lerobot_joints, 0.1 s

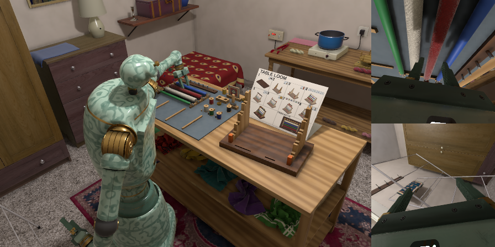R joints 4 35 -111 50 -79 104 -146, -229 -271 668, -80 45 40, -14 51 -85, 110. L joints 154 109 -117 44 125 -120 -57, 228 769 857, 27 -21 -94, 61 79 0, 44. Torso joints 228. Base. Camera 496 -1043 1767, -13 82 -56, 99 11 -7
{"right_j1.pos": 4.2, "right_j2.pos": 35.3, "right_j3.pos": -110.5, "right_j4.pos": 50.3, "right_j5.pos": -79.1, "right_j6.pos": 104.1, "right_j7.pos": -145.6, "right_grip.pos": 100, "left_j1.pos": 153.6, "left_j2.pos": 109.1, "left_j3.pos": -117.0, "left_j4.pos": 43.7, "left_j5.pos": 125.0, "left_j6.pos": -120.2, "left_j7.pos": -57.4, "left_grip.pos": 40, "t1.pos": 228.1, "forward.pos": 0.0, "left.pos": 0.0, "turn_left.pos": 0.0}

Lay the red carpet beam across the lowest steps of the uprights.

{"right_j1.pos": 4.2, "right_j2.pos": 35.3, "right_j3.pos": -110.5, "right_j4.pos": 50.3, "right_j5.pos": -79.1, "right_j6.pos": 104.1, "right_j7.pos": -145.6, "right_grip.pos": 100, "left_j1.pos": 152.1, "left_j2.pos": 108.7, "left_j3.pos": -123.6, "left_j4.pos": 41.5, "left_j5.pos": 127.0, "left_j6.pos": -112.5, "left_j7.pos": -63.4, "left_grip.pos": 40, "t1.pos": 228.1, "forward.pos": 0.0, "left.pos": -0.1, "turn_left.pos": 0.0}
